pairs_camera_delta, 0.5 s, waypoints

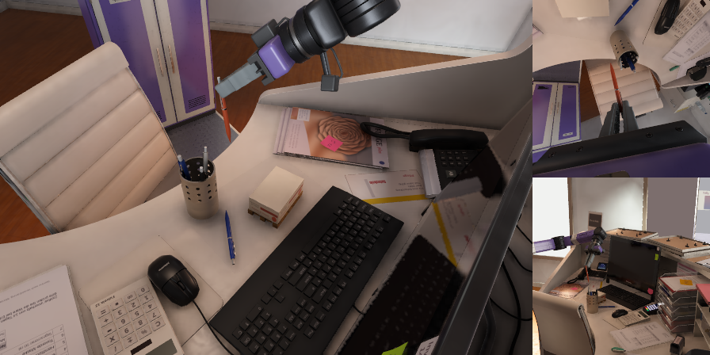R -70 -161 588, -76 28 59, -33 61 -72, 10. Camera 621, 4 -67 -74

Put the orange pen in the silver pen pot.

position x=-19 y=+21 z=-17 rotation rx=+2.1 ry=-7.2 rz=+8.7 grip=-10
